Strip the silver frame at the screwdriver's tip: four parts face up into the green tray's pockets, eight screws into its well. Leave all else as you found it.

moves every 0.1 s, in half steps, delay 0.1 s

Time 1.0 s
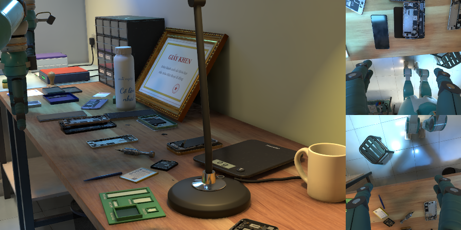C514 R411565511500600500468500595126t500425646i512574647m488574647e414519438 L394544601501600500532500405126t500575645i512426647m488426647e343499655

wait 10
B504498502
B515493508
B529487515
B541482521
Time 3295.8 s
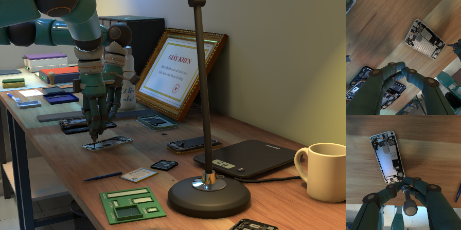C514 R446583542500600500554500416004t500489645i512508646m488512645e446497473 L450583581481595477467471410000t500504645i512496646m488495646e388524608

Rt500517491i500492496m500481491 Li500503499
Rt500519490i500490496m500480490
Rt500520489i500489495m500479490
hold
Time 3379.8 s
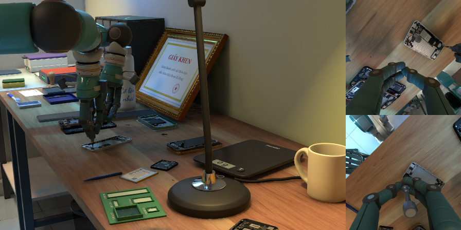C514 R444583541494600507501493600003t500490645i512508646m488512645e447514463 L450583581481595477467471410000t500504645i512496646m488495646e388524609

R504504499500394502500
R504504501500394500500
R505504503500396500500
R505504503500404500500e500500526
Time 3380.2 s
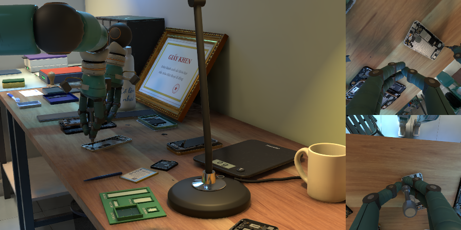C514 R445583541490599501431492572003t500490645i512508646m488512645e448515467 L450583581481595477467471410000t500504645i512496646m488495646e388524608

R502504502498438500500
hold
R500504500500496500500
hold
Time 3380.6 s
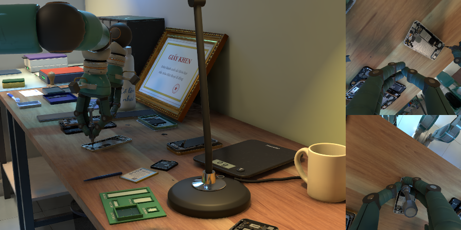C514 R446583542489599498414492551003t500490645i512508646m488512645e448514469 L450583581481595477467471410000t500504645i512496646m488495646e388524608

hold
hold
hold
R502498498
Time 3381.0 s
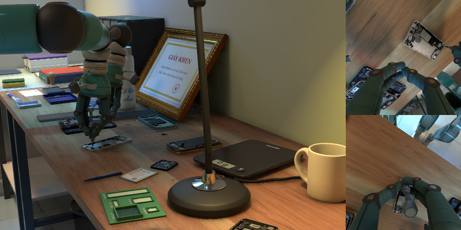C514 R446583542489599498414492550003t500490645i512508646m488512645e448514469 L450583581481595477467471410000t500504645i512496646m488495646e388524608

R502494498
Rt500518491i500492496m500481491
Rt500513494i500495498m500484493
R500500500
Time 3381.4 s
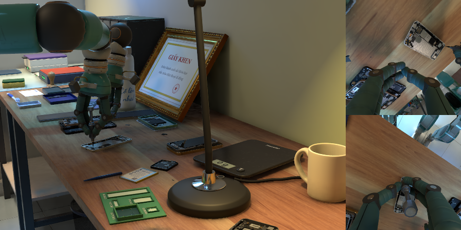C514 R446583541489599498414492551003t500490645i512508646m488512645e448514469 L450583581481595477467471410000t500504645i512496646m488495646e388524608

R500502500
R500504500
R500504500
R500504500
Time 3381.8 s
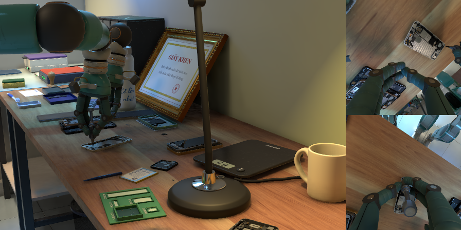C514 R446583541489599498414492551004t500489645i512508646m488512645e448514469 L450583581481595477467471410000t500504645i512496646m488495646e388524608

R500504500
hold
R500504500t500516492i500493497m500482492
Rt500518491i500491496m500481491
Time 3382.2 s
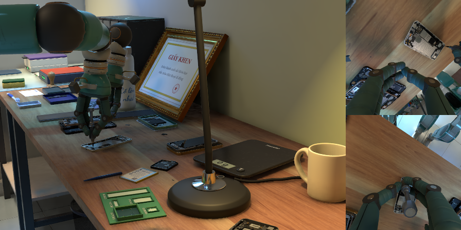C514 R446583541490599498414492551004t500489645i512508646m488512645e448514469 L450583581481595477467471410000t500504645i512496646m488495646e388524608

Rt500520489i500490495m500479490
hold
Ri500490496
hold
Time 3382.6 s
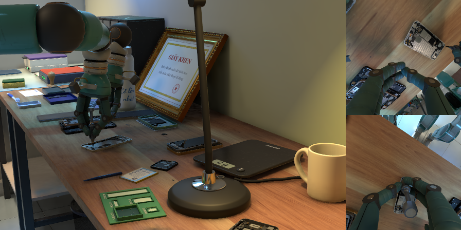C514 R446583542490599498414492551003t500490644i512508646m488512645e448514469 L450583581481595477467471410000t500504645i512496646m488495646e388524608

hold
hold
hold
hold
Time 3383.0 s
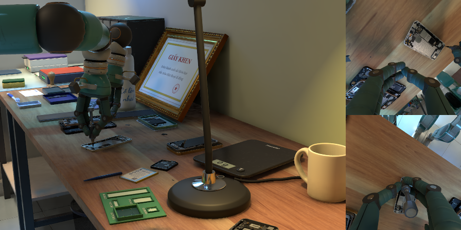C514 R446583542490599498414492551003t500490644i512508646m488512645e448514469 L450583581481595477467471410000t500504645i512496646m488495646e388524608

hold
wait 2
R500500500
R500496500
R500496498
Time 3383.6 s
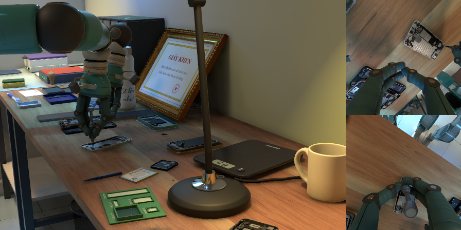C514 R446583542489599498414492551003t500490644i512508646m488512645e448514469 L450583581481595477467471410000t500504645i512496646m488495646e388524608

Rt500514493i500494497m500483492
Rt500513494i500495498m500484493
R500502500
R500504500
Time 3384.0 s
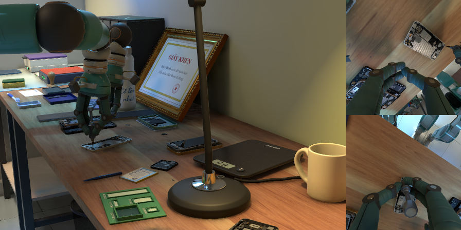C514 R446583541489599498414492551004t500489645i512508646m488512645e448514469 L450583581481595477467471410000t500504645i512496646m488495646e388524608

R500506500
hold
R500504500t500515493i500494498m500483493
Rt500517492i500492497m500481492
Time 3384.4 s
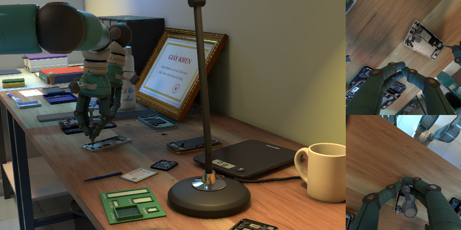C514 R446583541490599498414492551004t500489645i512508646m488512645e448514469 L450583581481595477467471410000t500504645i512496646m488495646e388524608

Rt500519490i500491496m500480490
Rt500520489i500490495m500479489
Rm500479490
Ri500490496
